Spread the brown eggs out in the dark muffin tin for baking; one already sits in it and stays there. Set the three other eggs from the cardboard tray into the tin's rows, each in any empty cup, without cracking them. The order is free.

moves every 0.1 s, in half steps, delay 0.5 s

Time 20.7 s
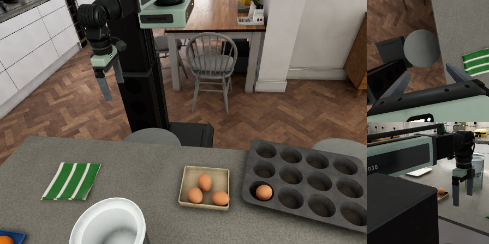C541 R428614436499600500485500401110e437547460

hold
R500504500
R500516500e500516500
R500532500e500532500
R500546500e500540500
R500554500e500544500
R500556500e500544500
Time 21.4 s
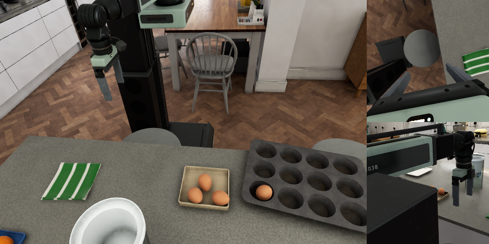C541 R428615436499600500485500401110e437548460

R500554500e500542500
R500556500e500542500
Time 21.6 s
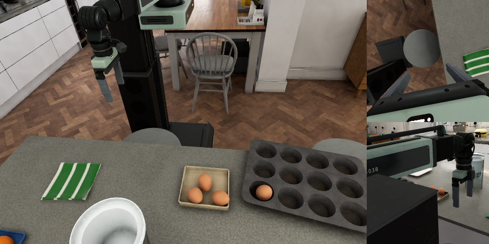C541 R428618436499600500485500401110e437551460

R500554500e500542500
R500554500e500542500
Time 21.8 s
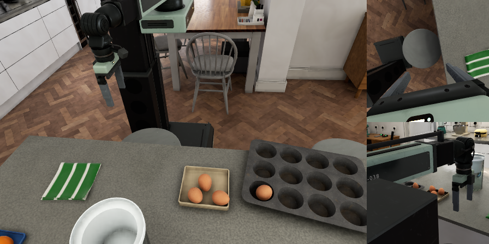C541 R428623436499600500485500401110e437556460

R500546500e500542500
R500532500e500532500
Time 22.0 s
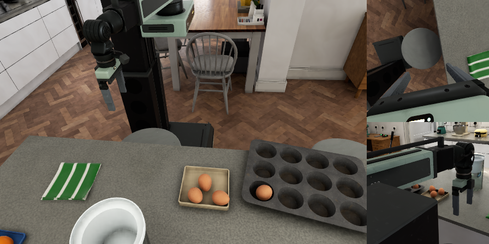C541 R428628436499600500485500401110e437561460

hold
hold
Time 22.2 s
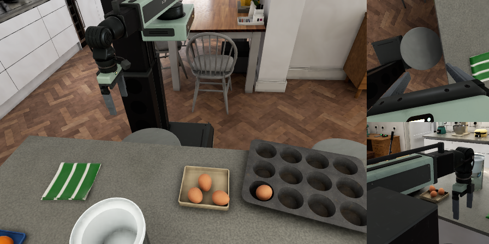C541 R428633436499600500485500401110e437566460

R526498477500512500460
R554500451500524500460
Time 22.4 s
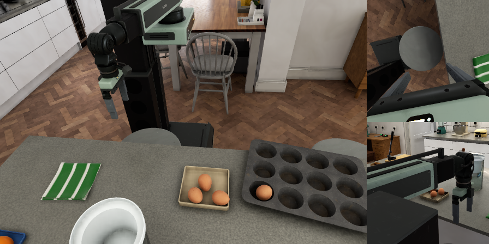C541 R428638436499600500485500401110e437571460

R566502436500530500460
R568500432499534498500
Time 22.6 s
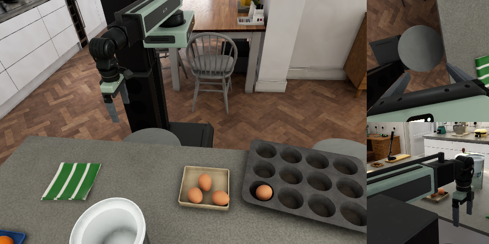C541 R428640436499600500485500401110e437573460

R573500432497534499460
R575500431497534499481
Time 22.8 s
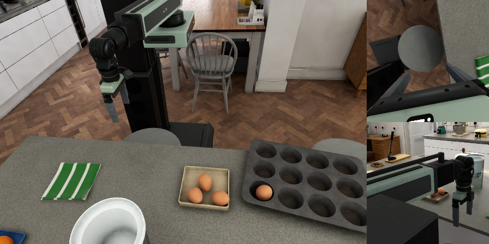C541 R430640434500600500481500402110e439573458

R573500432499534498500
R572500431499534498500
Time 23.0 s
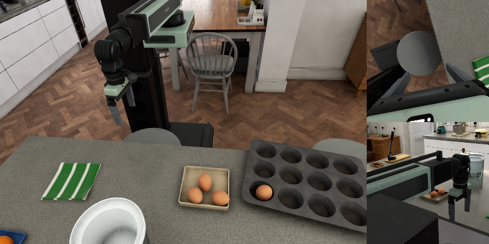C541 R438640427499600500470500405105e445573451

R572500431497534499500
R573498432497536499500
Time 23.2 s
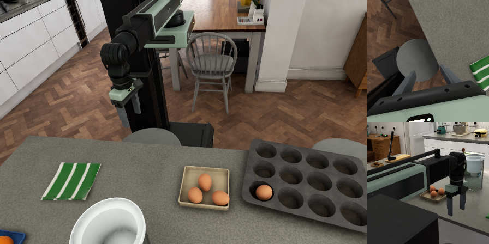C541 R446640420499600500458499409070e451573444

R573498432499536498500
R572500431498534496500
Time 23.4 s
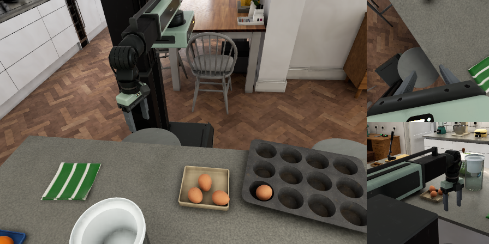C541 R454640412499600499446499416070e458573437

R572500431498534496500
R571500433499534498500
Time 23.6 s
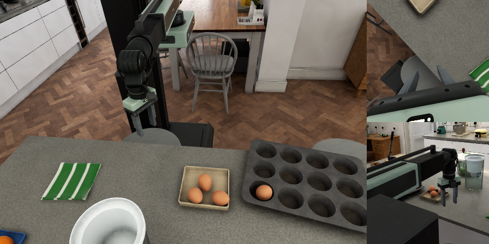C541 R462640404499600499435499424055e465573430

R573500432497534499500
R573500432497534499500
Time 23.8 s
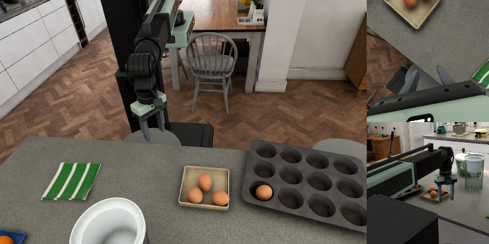C541 R470640396499600499425499434055e472573422

R572500431499534498500
R570500431499534498500
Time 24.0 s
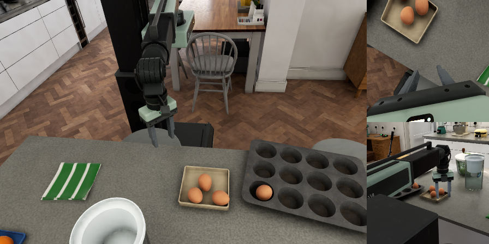C541 R478640389500600498417499444055e478573415

R561500441499530498500
R550500453498524496500
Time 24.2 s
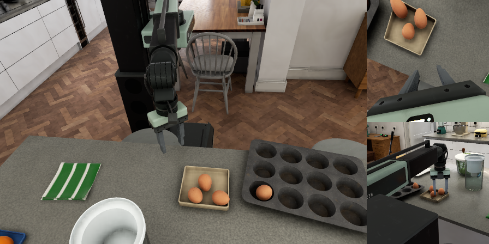C541 R486640381500600498410499456055e485573407

R535500468496516497500
R522500482497510499500
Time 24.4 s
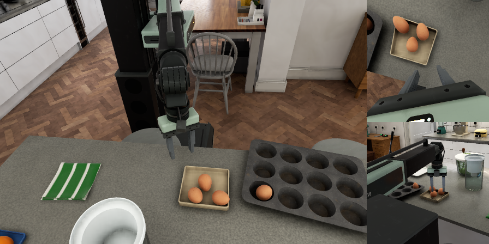C541 R494640373500600498405499468055e493573399

R511500492
hold
